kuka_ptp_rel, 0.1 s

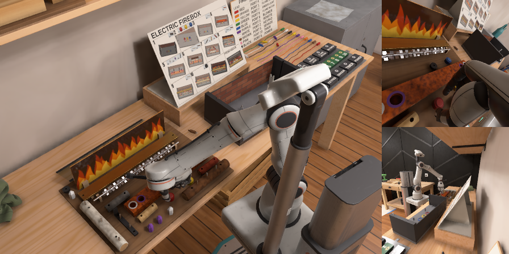R joints -69 8 118 -60 90 105, 322 329 56, -1 0 -100, 67 -74 -1, 20, tips 21 37 176, 22 96 178, 9 61 105, -14 57 93, -30 56 84. Torso joints 410. Base. Camera -446 730 1199, 61 -40 -68, -54 -84 0

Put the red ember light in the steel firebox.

PTP_REL {A1 0.04, A2 0.44, A3 0.28, A4 0.18, A5 -0.79, A6 0.69}
GRIP(21.2)
